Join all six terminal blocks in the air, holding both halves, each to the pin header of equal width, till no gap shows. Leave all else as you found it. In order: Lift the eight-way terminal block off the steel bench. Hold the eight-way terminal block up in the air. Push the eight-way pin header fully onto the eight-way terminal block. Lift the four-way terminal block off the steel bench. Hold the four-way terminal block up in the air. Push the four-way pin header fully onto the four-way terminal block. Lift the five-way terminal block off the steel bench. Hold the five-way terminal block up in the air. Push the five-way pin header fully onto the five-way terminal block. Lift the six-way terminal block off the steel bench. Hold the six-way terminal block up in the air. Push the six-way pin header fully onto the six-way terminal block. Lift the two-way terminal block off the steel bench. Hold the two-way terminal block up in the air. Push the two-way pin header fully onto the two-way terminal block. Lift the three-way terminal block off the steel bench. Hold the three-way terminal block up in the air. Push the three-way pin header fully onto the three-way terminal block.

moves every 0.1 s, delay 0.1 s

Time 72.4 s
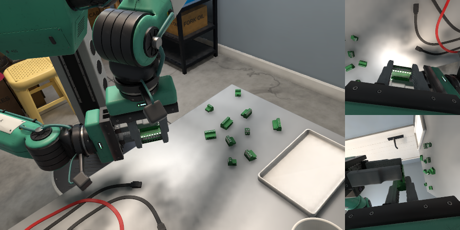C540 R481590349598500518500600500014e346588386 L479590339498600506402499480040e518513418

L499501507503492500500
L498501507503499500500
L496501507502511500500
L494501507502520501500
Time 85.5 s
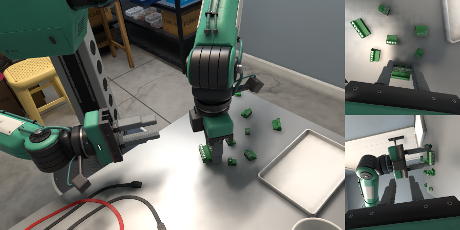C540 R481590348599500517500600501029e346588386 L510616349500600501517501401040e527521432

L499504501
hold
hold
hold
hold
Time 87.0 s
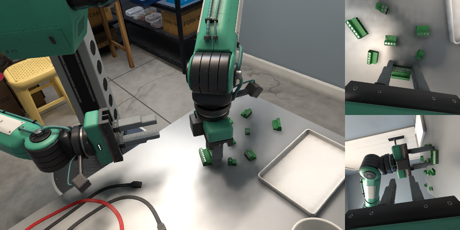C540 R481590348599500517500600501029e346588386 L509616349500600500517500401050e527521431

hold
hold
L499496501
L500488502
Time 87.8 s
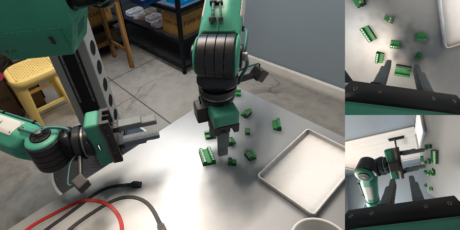C540 R481589348598500517500600501029e346588386 L516607353500600499521499402049e531523441

L527499521501496500500
L517507513501497500500
L506508506
L501504503
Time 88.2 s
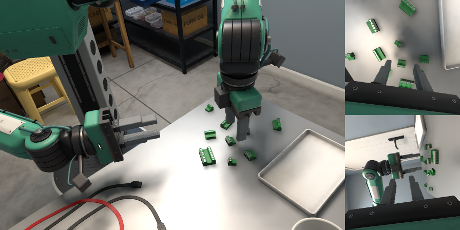C540 R481590348599500517500600501029e346588386 L524609359500600500525500403049e534529449

hold
L499499501
hold
L499499501500500500486
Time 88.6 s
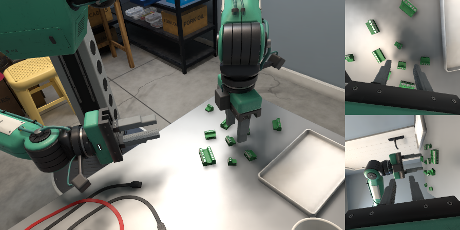C540 R481590348599500517500600501029e346588386 L524609359500600500525500403049e534529449

L499503501
L499509501
L499513501
L499513501
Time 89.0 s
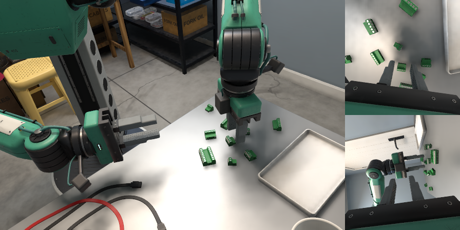C540 R481590348599500517500600501029e346588386 L524614359500600500525500403035e534529447

L499510502
L499505502
L499501502
hold
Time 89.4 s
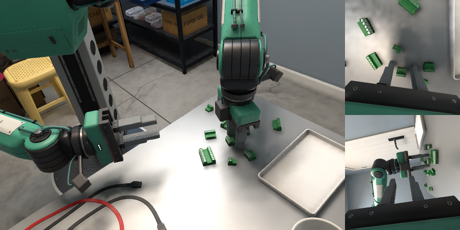C540 R481589348599500517500600501029e346588386 L524617359500600500525500403035e534529446

hold
L499499501499500500465
hold
hold
hold
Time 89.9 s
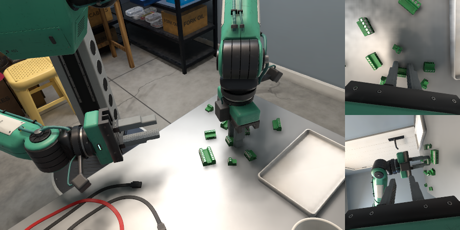C540 R481590348599500517500600501029e346588386 L524617359500600500525500403019e534529447

hold
L499493501
L499486501
L493475500501501500500
L484464497501502500500
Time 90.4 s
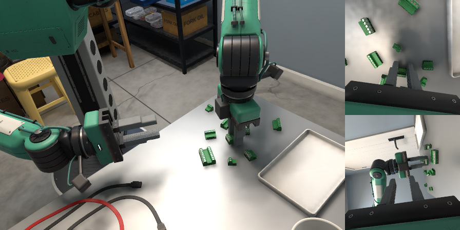C540 R481590348599500517500600501029e346588386 L523613359500600500525500403019e534528447

L472461492500503499500
L460465489500504500500
L454470488500505500500
L454475488500505500500
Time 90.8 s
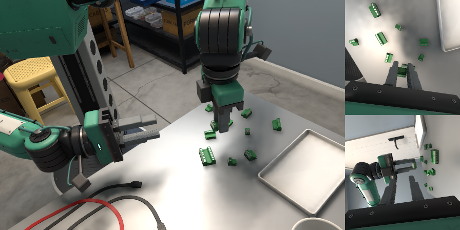C540 R481589348599500517500600501029e346588386 L510598354500600500520500402019e529517441

L459481490500504501500
L465488493500503501500
L475493496
L484496498
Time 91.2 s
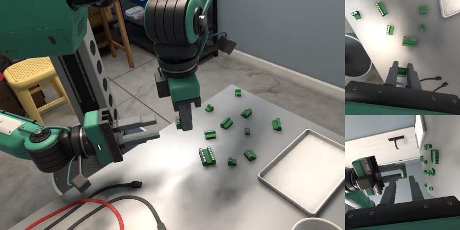C540 R481590348599500517500600501029e346588386 L493591349500600500514500401019e524510433

L491498501
L496499502
hold
hold
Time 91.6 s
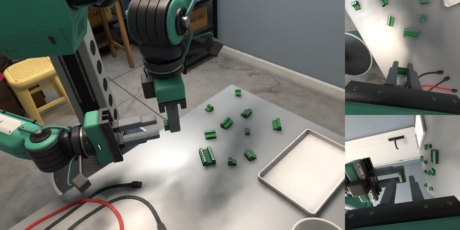C540 R481590348599500517500600501029e346588386 L490590349500600500514500401019e523509432

R504498501499500500500
R509498502 L499499501
R509498503
R506499502
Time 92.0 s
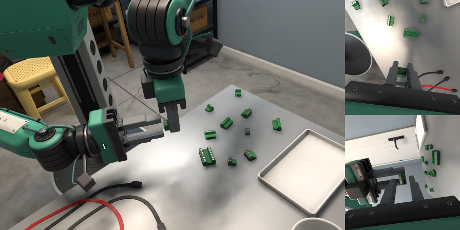C540 R485589348598500517500600500029e350587387 L490591349500600500514500401019e523509432

hold
hold
hold
R499499501
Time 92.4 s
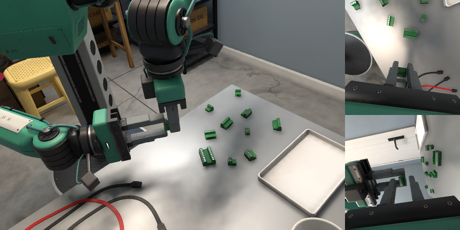C540 R485589348599500517500600500029e351587387 L490590349500600500514500401019e523509432

R499498501500500500471
R499498501
hold
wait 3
L499499501500500500516
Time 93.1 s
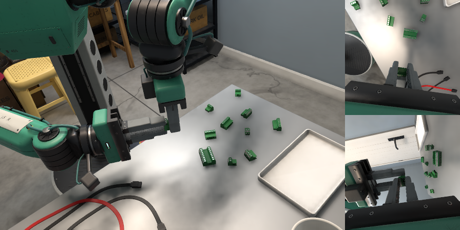C540 R485589348598500517500600500014e351586387 L490590349500600500514500401019e523509432

hold
hold
hold
R497499501 L504499502
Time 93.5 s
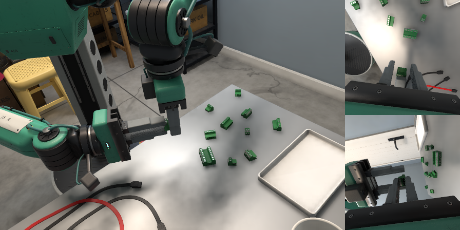C540 R485589348598500517500600500014e351586387 L490591349500600500514500401035e523509432

R492499501 L513500502
R489499501 L527505500500497500500
R490498501 L542514497500493500500
R494499500 L551521494500490500500
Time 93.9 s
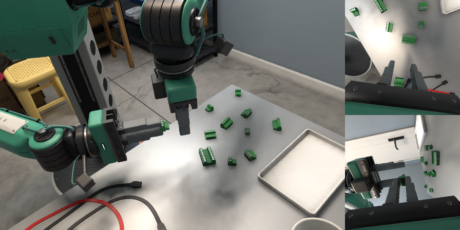C540 R482589348599500517500600500014e347587386 L502594349499600500519500402035e526513435

R497499500 L554525493500489499500
L548523493499490499500
R498498502 L538520494499491499500
L526517497500494499500
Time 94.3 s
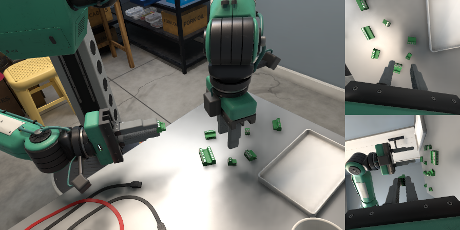C540 R481590348599500517500600500014e346588386 L521604346499600500533500406035e528519434

L512513499500497499500
L504508500
hold
L499499501499500500500
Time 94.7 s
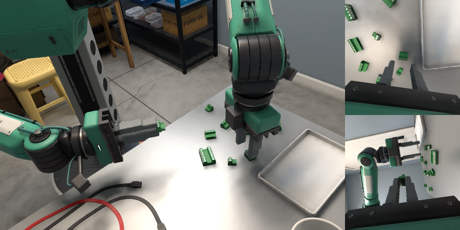C540 R481589348598500517500600500014e346588386 L527609345500600501537501407035e528521433

hold
hold
L499503502
L498509502
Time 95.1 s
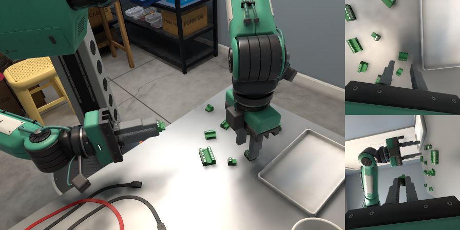C540 R481589348598500517500600500014e346588386 L527609345500600500537500407035e528521433

L499513502
L499513501
L499510501
L499505501
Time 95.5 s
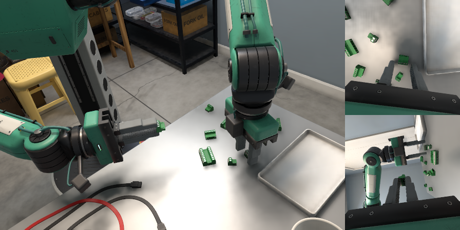C540 R481590348599500517500600500014e346588386 L527616345500600500537500407035e527523431

L499501502
hold
hold
L499499501500500500465
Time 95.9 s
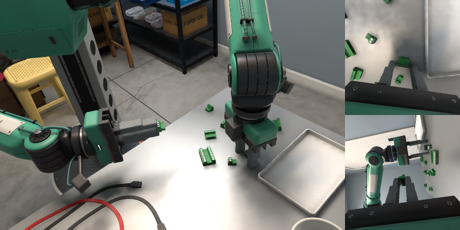C540 R481589348598500517500600500014e346588386 L527617346500600500537500407035e528523431

hold
hold
hold
hold
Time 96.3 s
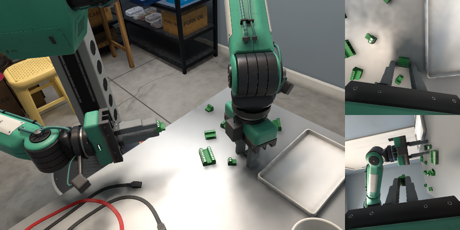C540 R481589348598500517500600500014e346588386 L527617345500600500537500407020e527523431

hold
L499496501
L499488501500499500500
L497480502500495500500
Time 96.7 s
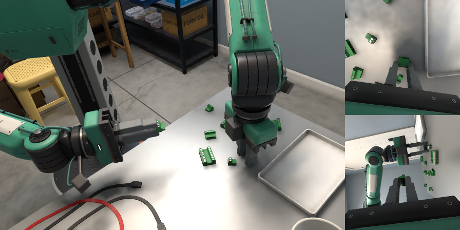C540 R481590348598500517500600500014e346588386 L527615345500600500537500407020e528523431

L492473503500479499500
L487471504500463499500
L484475504500455500500
L484482504500452500500
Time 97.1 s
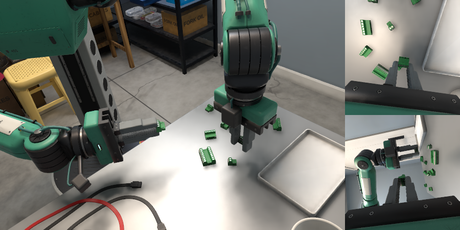C540 R481589348598500517500600500014e346588386 L521603346500600499582500443020e527517434

L484486504501450500500
L483487505501450500500
L482488505500450500500
L483488504500450499500
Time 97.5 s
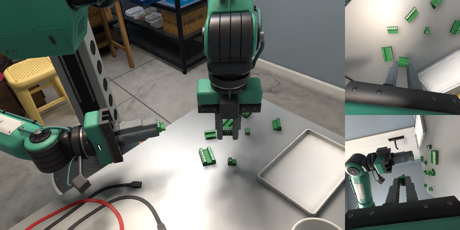C540 R481589348598500517500600500014e347588386 L515599347500600500600500507020e525510434

L483489504500451500500
L482490504500451500500
L482490504500450500500
L482489504500450499500
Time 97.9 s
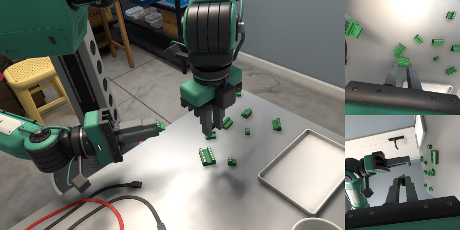C540 R481589348598500517500600500014e347588386 L506594349500600500560500580020e520502433

L481489504500451499500
L479490504500454500500e482478492
L479492503500460500500
L479494502500468500500
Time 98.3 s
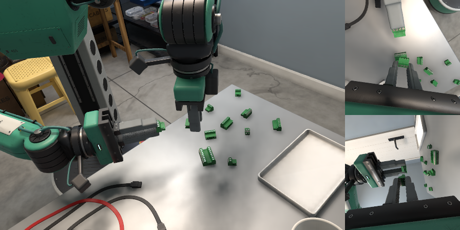C540 R481589348598500517500600500014e347588386 L499591349500600501504499600020e513492430

L482496501499481500500
L486498501499493500500
L492498501
hold
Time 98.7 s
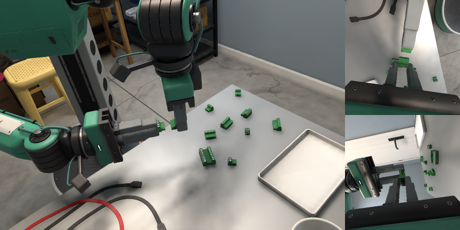C540 R481589348598500517500600500014e347588386 L493590349500600500486500599020e509489429

hold
hold
L496499501500500501500
L494500501500500502500
L494500501
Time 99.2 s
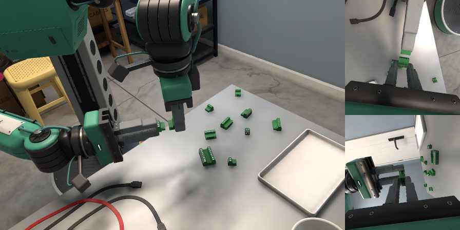C540 R481589348598500517500600500014e347588386 L492590349498600500486500599020e509489428

L494499501500500501500
L494498500
L495499500
L493500500499500502500
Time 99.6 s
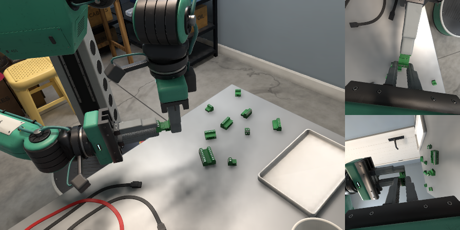C540 R481589347599500517500600500014e346588386 L490591349498600500486500599020e509489428

L490501500499500504500
L489501500500500505500
L487501500500499505500
L486500501500494504500
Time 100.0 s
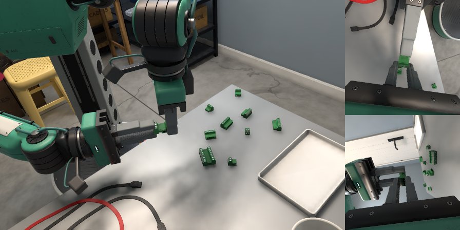C540 R480590347599501517499600500014e345588385 L487592348493600499485500599020e510491428

L487499502500490502500e499502496
L490499502500493501500
L492499501500499502500
L493499500500510502500e509514498
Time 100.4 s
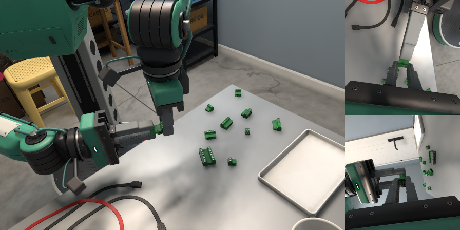C540 R479590347599501517499600500014e345588385 L486592348493600499476500597020e510490427

L494499499499517502500
L495500499499513502500
L494500501500505502500
L493499502500499502500
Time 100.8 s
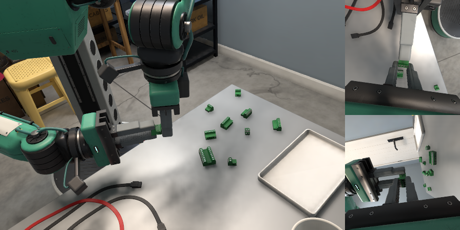C540 R480590347599501517499600500014e345588385 L486592347493600499492500600020e513494428

L494499502500496502500
L495500502500496501500
hold
hold
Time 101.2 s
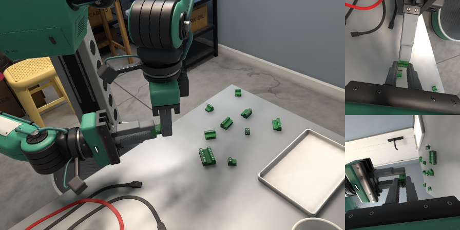C540 R480590347599501517499600500014e345588385 L486592348493600499488500599020e512494428

L498498502500499500500
L501497503501498499500
L503497503501499498500
L503497503500500497500
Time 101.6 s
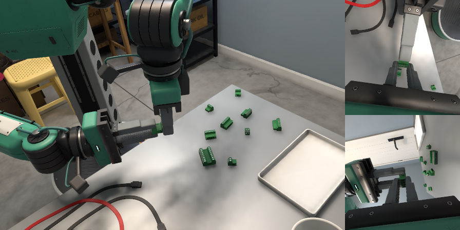C540 R481590347599500517500600500014e346588386 L487591348495600500486500599020e512493428

L502498502
hold
hold
R499499501500500500510
R498498502500500500507 L499498501
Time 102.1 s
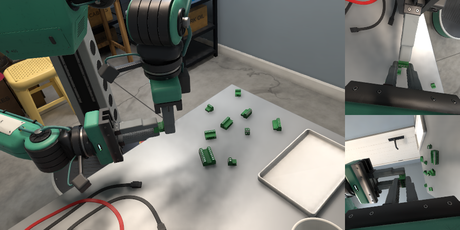C540 R481590348599500517500600500014e347588386 L487591348496600499487500599020e512492428

R496498502 L498498501
R494499501
R495499501
hold
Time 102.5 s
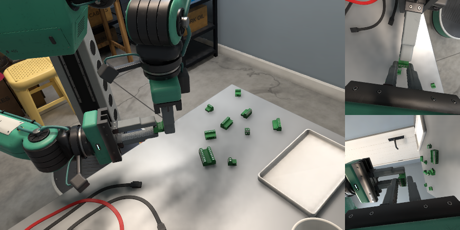C540 R480589348599500517500600500021e345588386 L487591348496600500487500599020e511492428

hold
hold
hold
R499499501500500500479
hold
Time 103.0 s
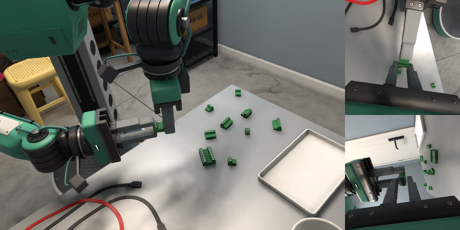C540 R480589348599500517500600500014e345588386 L487591348496600500486500599020e511492428

hold
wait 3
L495500501500500501500
L492501500500500502500
L489501500500500504500
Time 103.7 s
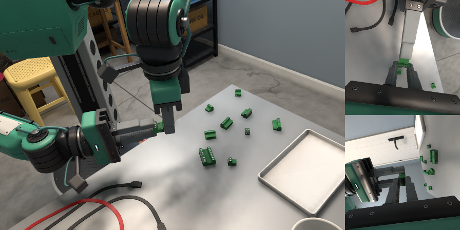C540 R479590347598500517500600500014e344588385 L487591348496600500486500599020e511492428

L488501500500499505500
L489500502500495504500
L490499503500492502500
L491499503500494502500
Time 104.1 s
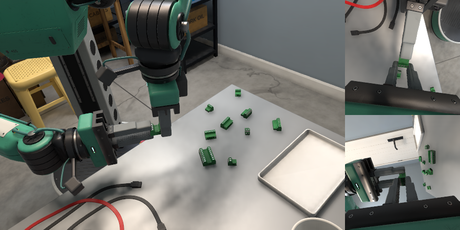C540 R478590347598501517499600500014e343588385 L485592348493600499481500598020e511492427

L492499502500499502500
L493500500500508502500
L493500499500515502500
R507496505 L493500500500512502500
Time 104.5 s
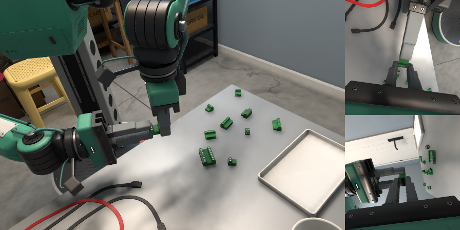C540 R478590347599501517499600500014e343588385 L484592347493600499485500599020e512494427

L493499502
L493499503500499502500
L493499503500497502500
L494499502500497502500
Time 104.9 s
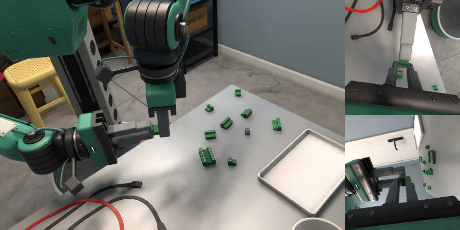C540 R478590347599501517499600501014e343588385 L484591347493600499490500599020e512494427

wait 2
L493500502
L494499502
L497498503501500501500
L501497504501500499500
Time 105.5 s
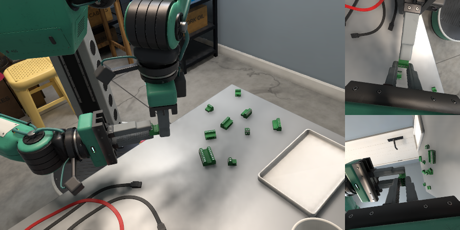C540 R479590347599500517499600501014e344588385 L485591348493600499488500599020e512494428

R505497503499500499500 L505497504500500497500
L506497504500500496500
L502498502
L498499501501501499500
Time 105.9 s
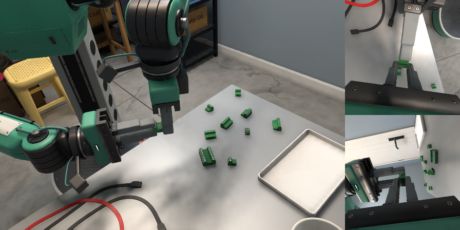C540 R480589348598499517501600500014e346588386 L487591348497600499488500599020e511492428

hold
hold
hold
R499498502500500500515
